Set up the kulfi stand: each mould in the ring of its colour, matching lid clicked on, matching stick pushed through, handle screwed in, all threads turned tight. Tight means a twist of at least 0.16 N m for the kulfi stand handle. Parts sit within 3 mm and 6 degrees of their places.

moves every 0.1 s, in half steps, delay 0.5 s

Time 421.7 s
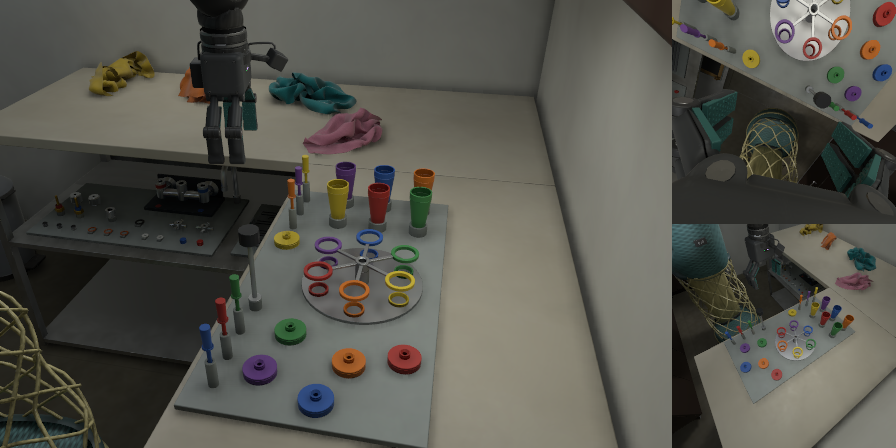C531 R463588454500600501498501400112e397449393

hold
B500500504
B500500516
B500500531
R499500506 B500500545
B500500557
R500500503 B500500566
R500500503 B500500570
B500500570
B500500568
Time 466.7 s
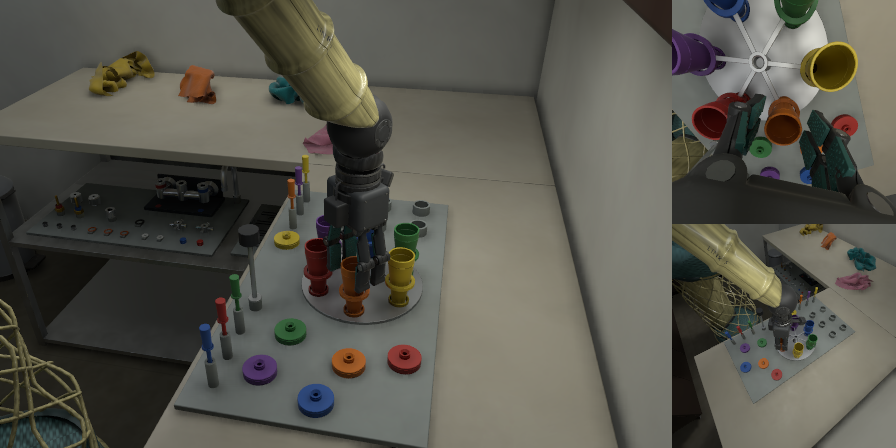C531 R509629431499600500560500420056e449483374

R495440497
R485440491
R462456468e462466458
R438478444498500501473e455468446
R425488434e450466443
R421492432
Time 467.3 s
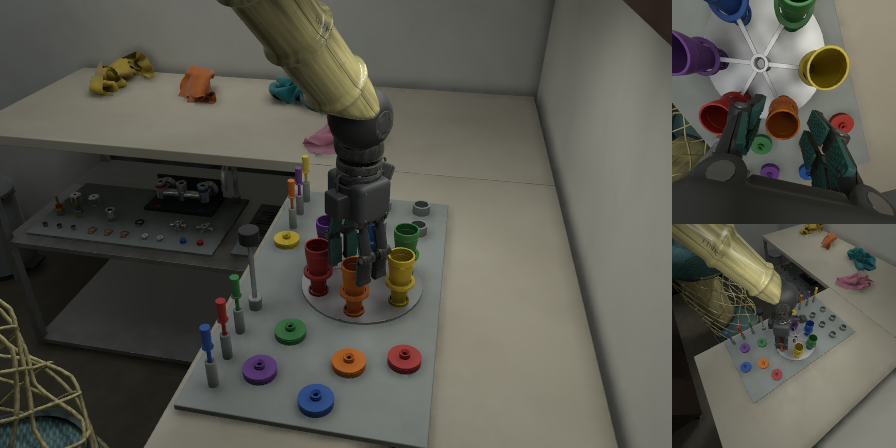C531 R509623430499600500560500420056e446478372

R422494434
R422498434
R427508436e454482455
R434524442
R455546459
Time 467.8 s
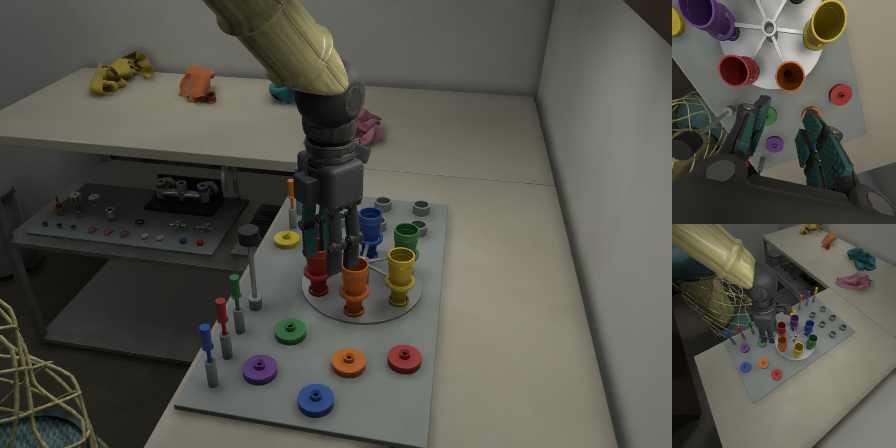C531 R495614418500600500560500420029e433469358

R478564479
R492576493
R499574498e553536532
R498558501500500500500e543532522
R498542501e532522521
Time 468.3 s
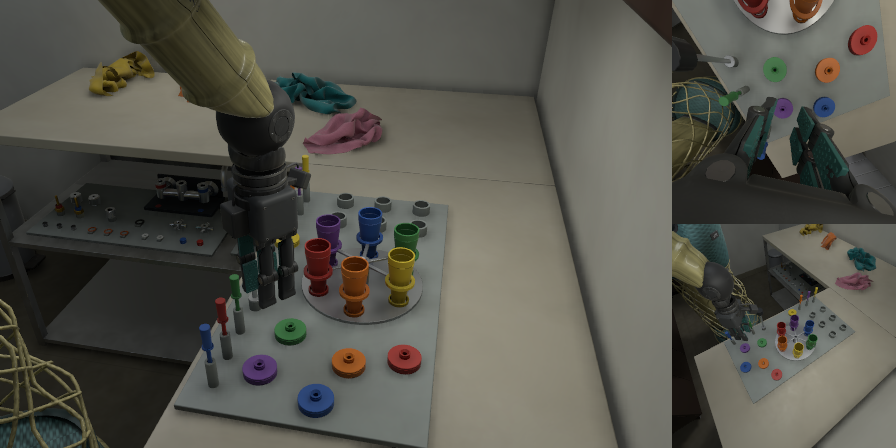C531 R476617400500600500560500420029e424465349

R500520503e515510516
Re505502506
hold
hold
hold
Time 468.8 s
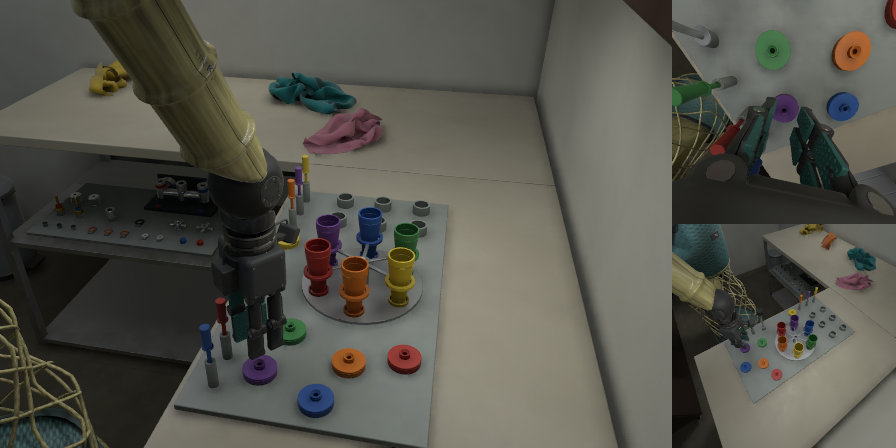C531 R475636398499600499560500420029e436473357

hold
hold
hold
R499514498
R498528497
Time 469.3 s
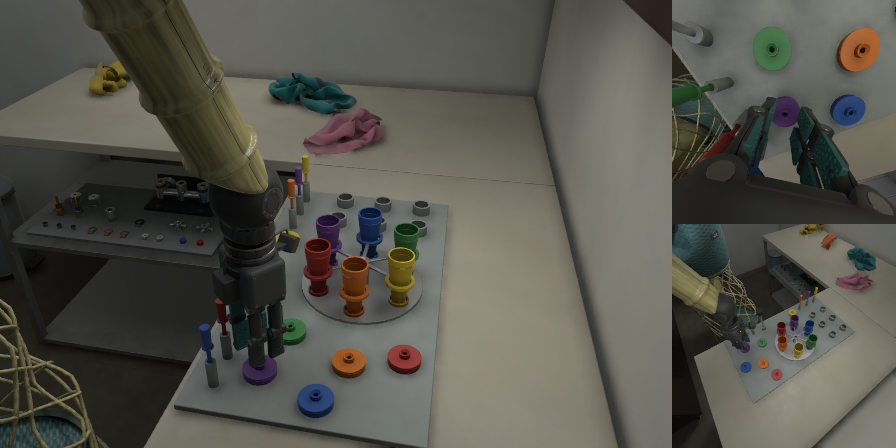C531 R475637399499600499560500420029e437473358

R499532498
R499524498500500497470
R500514500
R498506501500500500500
hold
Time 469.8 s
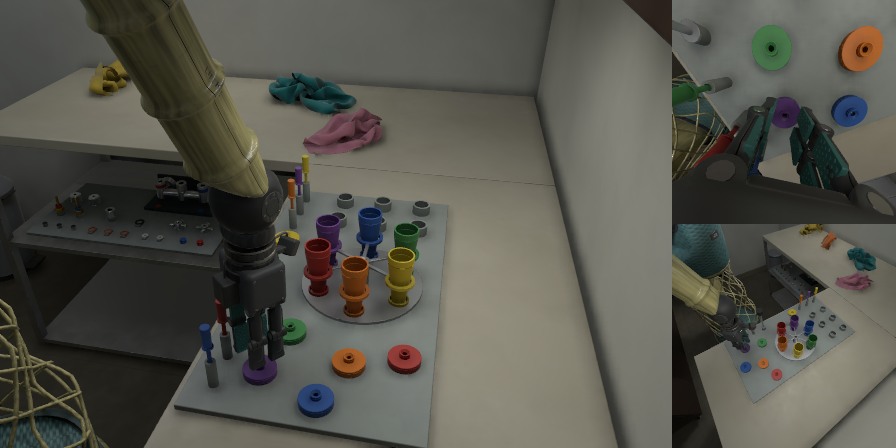C531 R475640398499600499560500420029e439474360

hold
R500484500
R501462502
R503436513e460470468
R508420529e455466469
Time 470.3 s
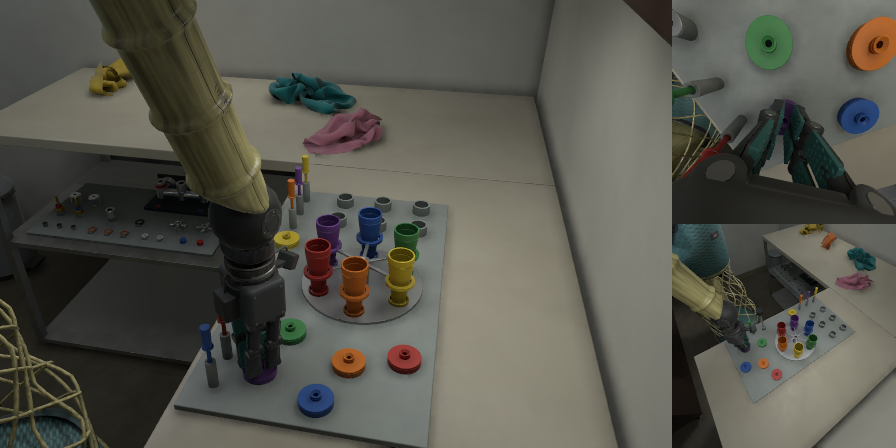C531 R475644398500600500560500420011e441476363

R519424554e471472492
R529436576e491482517
R535452590e507492535
R536464594e516498543
R536472594e522504551
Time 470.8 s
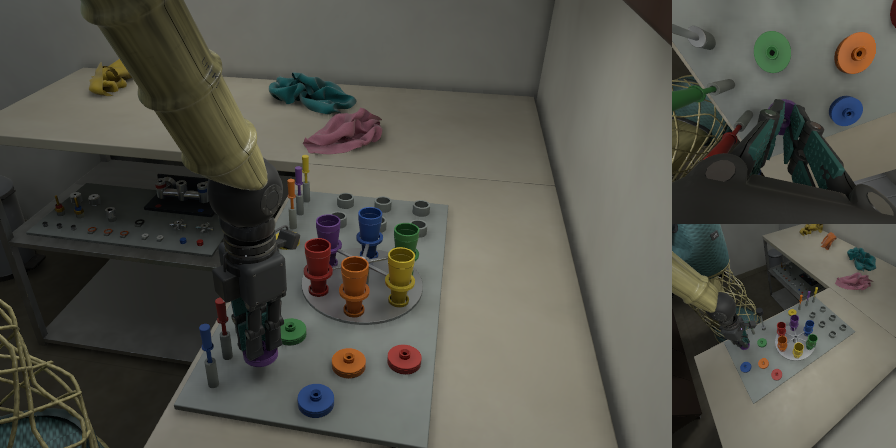C531 R476632401500600500560500420011e433470357

R535476597e526506556
R537480598e527510557
R539484602e528512565
R539486602e528516565
R537488598
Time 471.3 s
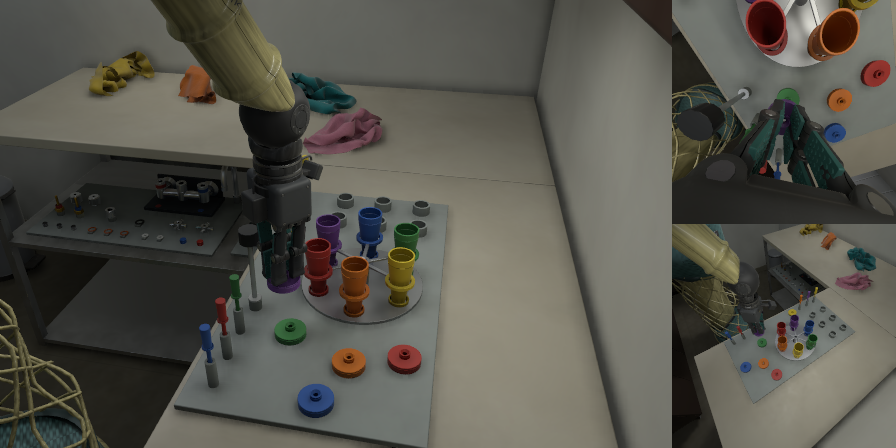C531 R484619425500600499560499420011e435467368

R531496588
R526504569
R515510542
R506516518
hold
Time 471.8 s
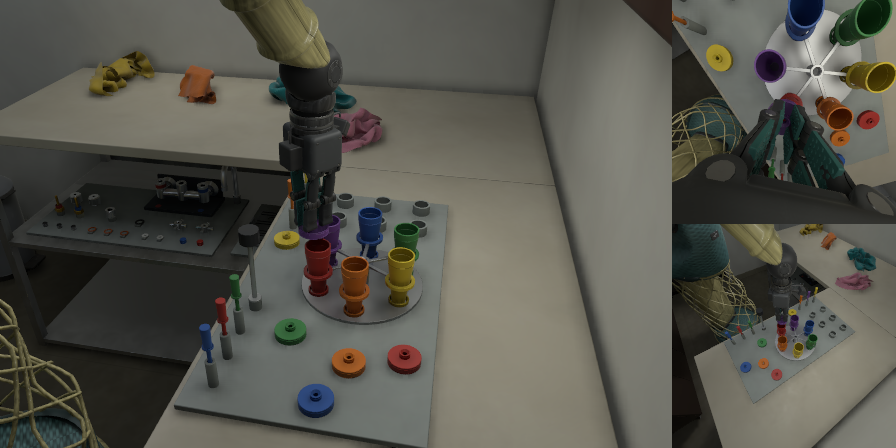C531 R495614455499600499560500420011e442471386

R500504500
hold
hold
hold
R499506498
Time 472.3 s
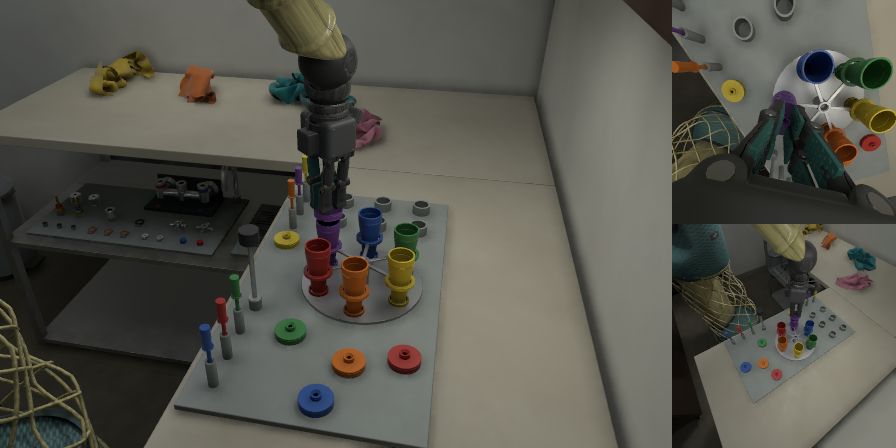C531 R498617463500600500560500420011e446474395

R499514498
R500518500
R500520500
R500520500
R499520498e510514500
R498524501
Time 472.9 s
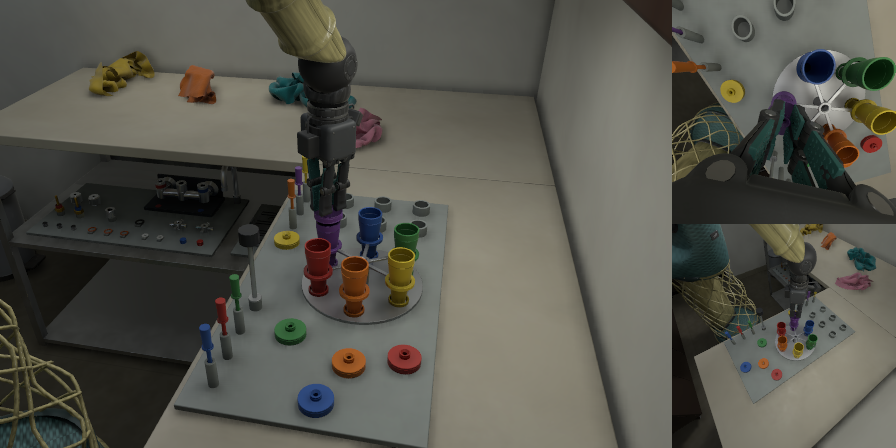C531 R498618463500600500560500420011e446475395

R500528500
R500528500
R500526500
R500514500
R500502500
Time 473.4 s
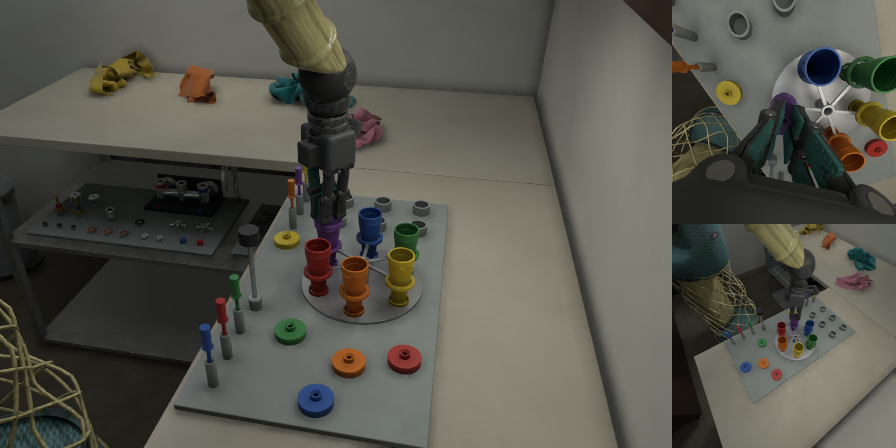C531 R498622463500600500560500420011e448477396

R500492500
R500484500
hold
hold
R500498500
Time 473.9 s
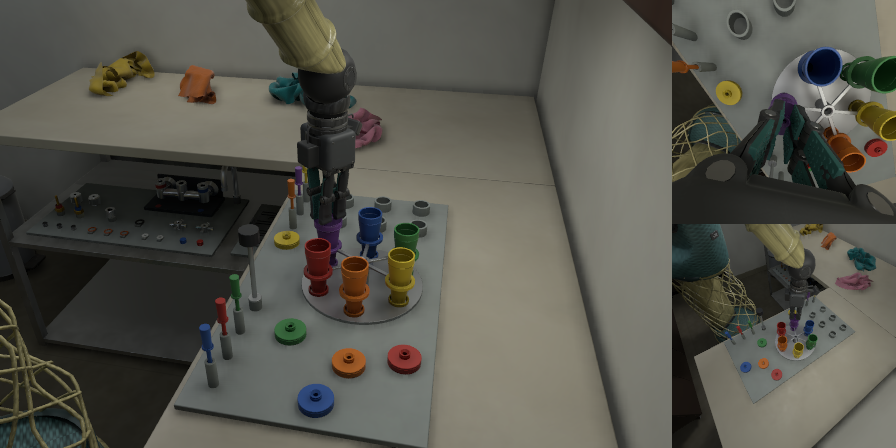C531 R498622463499600500560500420011e448477396

hold
hold
hold
hold
hold
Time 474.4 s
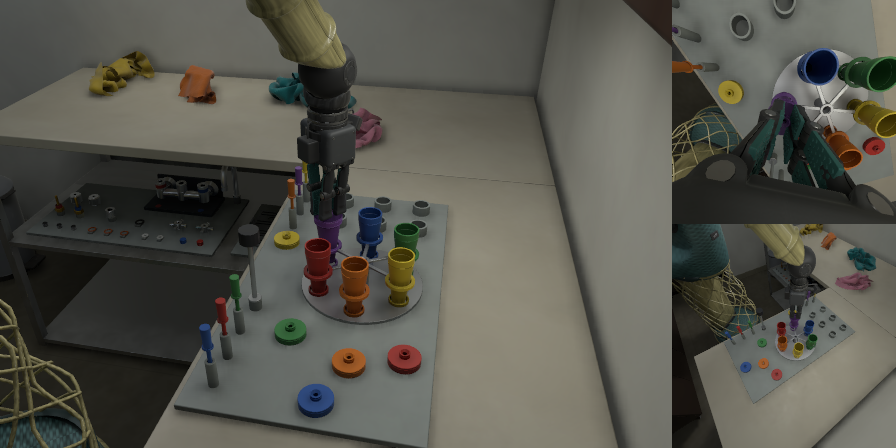C531 R498620463500600500560500420011e447476395

R498508501
R498512501
R500512500
R500506500500500500519
hold
R500502500
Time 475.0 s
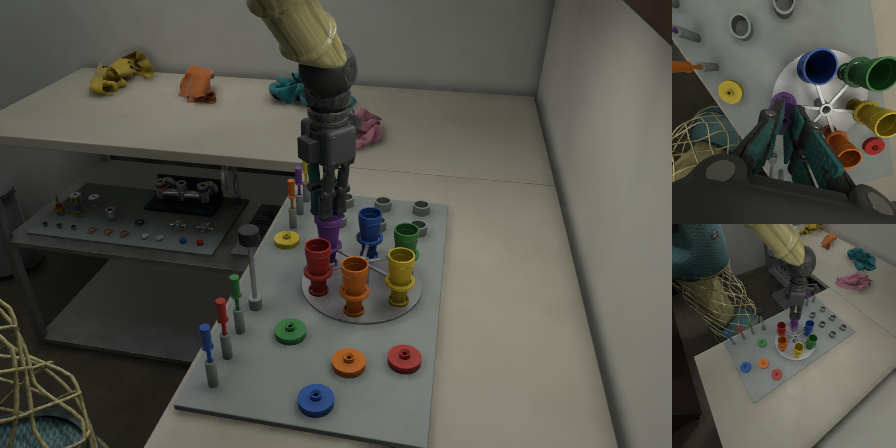C531 R498620463500600500560500420011e447476395

hold
hold
hold
hold
R497484502
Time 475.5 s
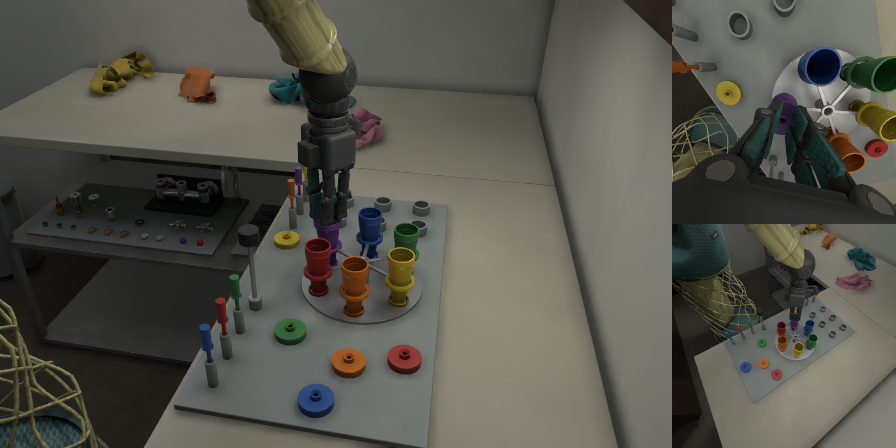C531 R498621463500600500560500420030e448477396

R494470505500498500500
R479470519500492500500
R464484536500486500500e492488509
R451510551500476500500e501500527
R442532559500466500500e508510542
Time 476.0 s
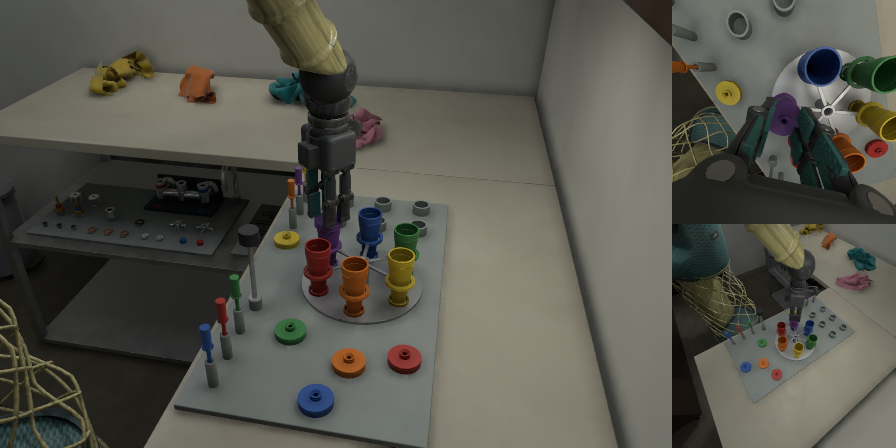C531 R498621463500600500560500420030e447476396

R437548562500464500500e512516554
R442552556500470500500e513520559
R457558539500480500500e516526553
R477560523502490499500
R490550510
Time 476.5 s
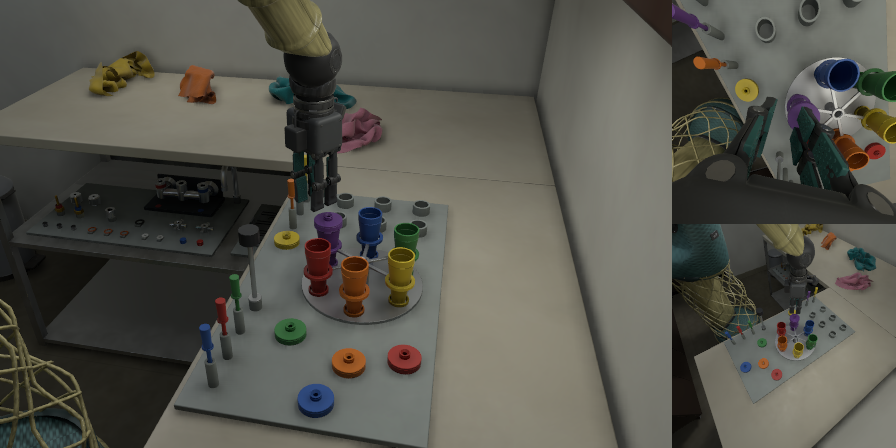C531 R489619471500600500571500430030e446474401

R497536502501500502500
R500518500
hold
hold
hold
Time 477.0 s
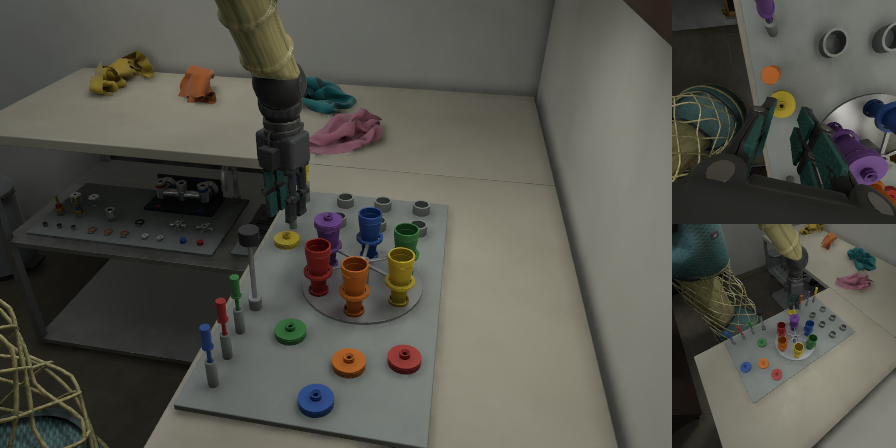C531 R477634482500600500584500446030e450481415

hold
R500514500
R500526500
R500530500
R501522502499500498470
R498514501
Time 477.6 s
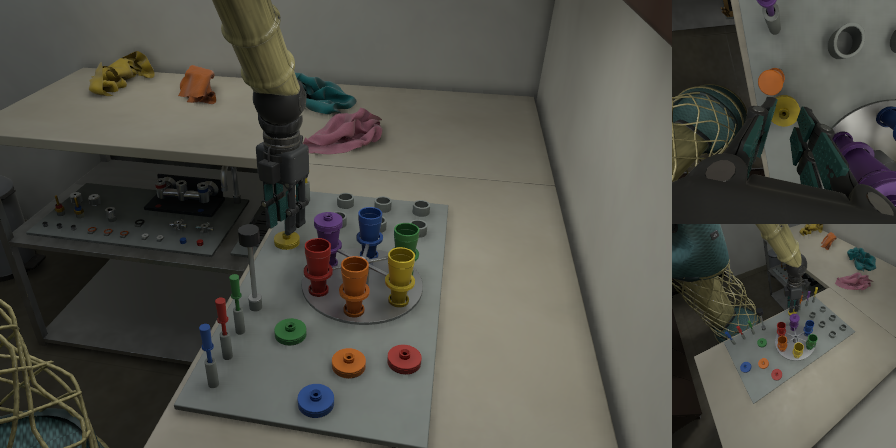C531 R477638482500600500584500446030e451483416

R498506501
hold
hold
R499502498
hold
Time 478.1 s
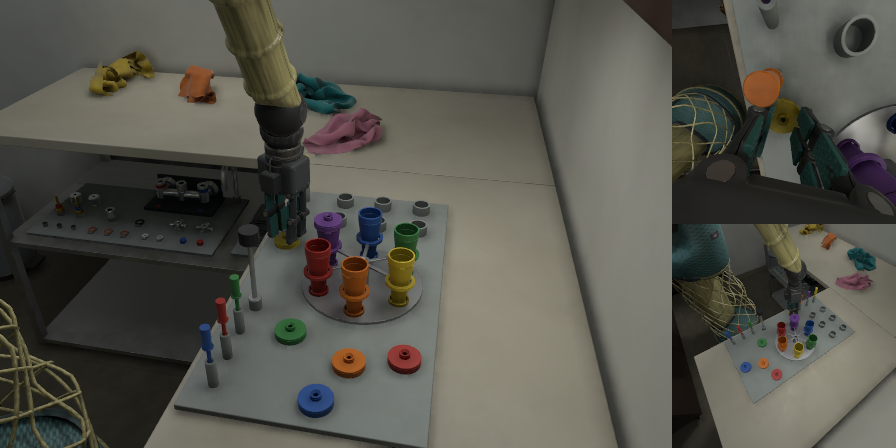C531 R478644482500600500584500446024e452486420

hold
hold
R499482498
R500458497
R509428493e485466448
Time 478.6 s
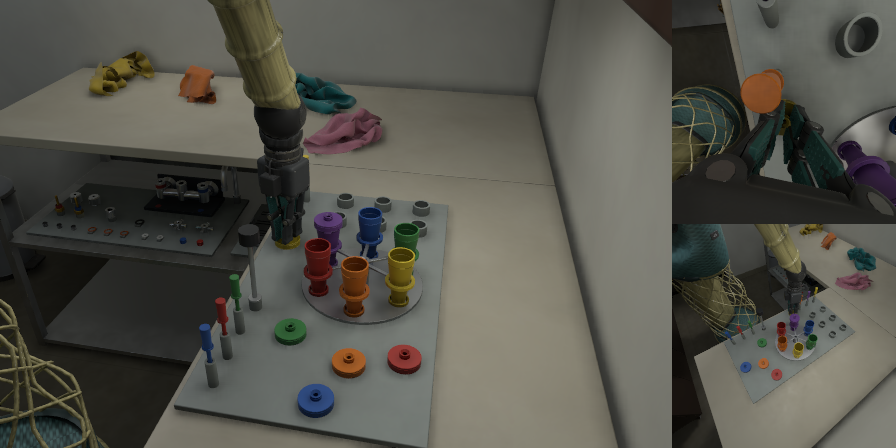C531 R477644482500600500584500446011e452486420

R518410484
R532408470
R547414456
R561432445e493490414
R569450436e500504416
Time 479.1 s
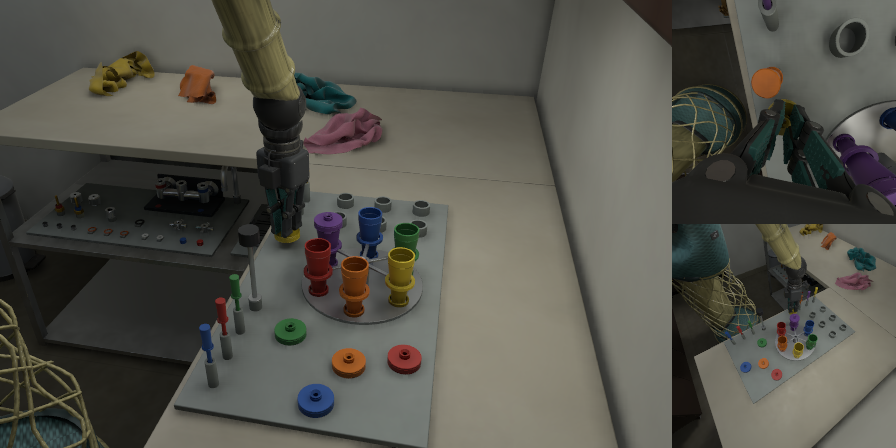C531 R478636481501600500584499445010e450481415

R575470431
R580482427
R580492427
R579496425e511530443
R579500423
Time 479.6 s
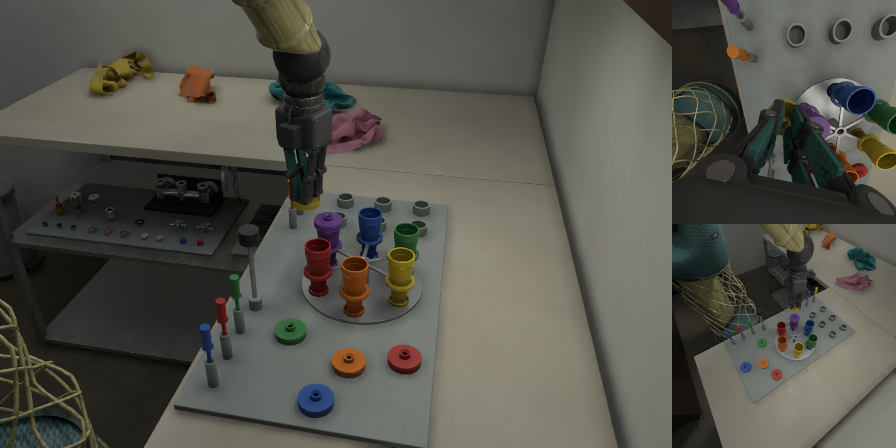C531 R492615469500600500584500446010e447475392

R579502425
R567508440
R553512451
R533518471
R513520490e511520494
